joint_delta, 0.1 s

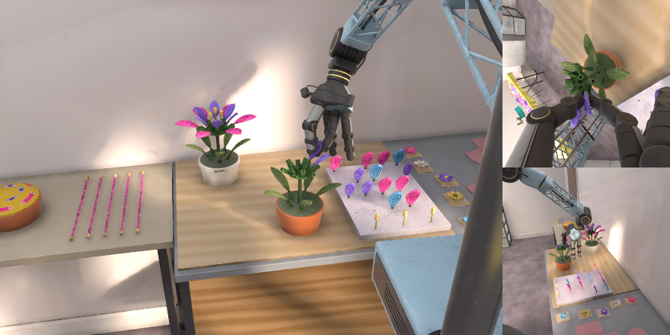R joints -5 51 5 82 23 73 51, 707 217 232, -45 37 -81, 46 -68 -57, 3, tips 0 -15 176, 30 122 159, 0 11 178, -30 122 159. Torso joints 597. Camera -433 467 864, 86 -6 -51, -9 -100 -3

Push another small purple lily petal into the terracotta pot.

R500500500500500500500501t500499500i500499501m500501500r500500500
